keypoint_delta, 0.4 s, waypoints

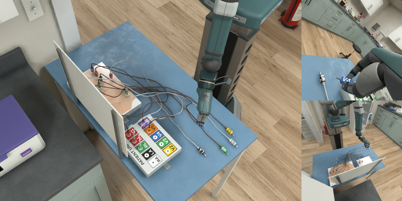R 206 1071 610, -11 96 -25, -21 -27 -94, 1, tips 16 35 124, 16 58 125, 7 45 63. Base. Camera 1199, 1 83 55, 100 -1 0

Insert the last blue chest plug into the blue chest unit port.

R435496503410475515421481522t502517494i503485494m500500500 B500500500
